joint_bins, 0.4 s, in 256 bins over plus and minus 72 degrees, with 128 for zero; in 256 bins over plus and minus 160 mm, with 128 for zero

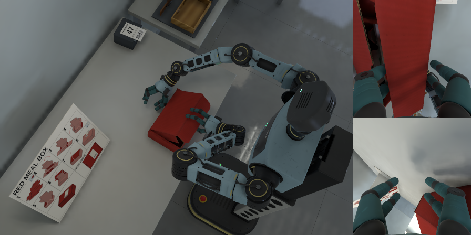R joints 78 15 -127 48 -1 32 -51, 615 -30 54, 24 71 -66, -82 -21 -53, 52, tips 19 -34 131, 19 34 131, -19 34 131, -19 -34 131. L joints 74 7 -121 120 1 -108 -60, 401 -15 161, 92 -4 -40, 40 -2 92, 67, tips 19 43 130, 19 -41 130, -19 -40 130, -19 41 130. Torso joints 741. Base. Camera 327 604 1594, 9 -38 -92, -87 -47 11

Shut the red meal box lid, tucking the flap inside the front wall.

128 128 128 128 128 128 128 118 128 128 128 128 128 128 128 128 128 128 128 128 129 132 133 129 136 134 125 143 128 126 129 128 130 129 128 130 129 128 126 129 128 128 128 128
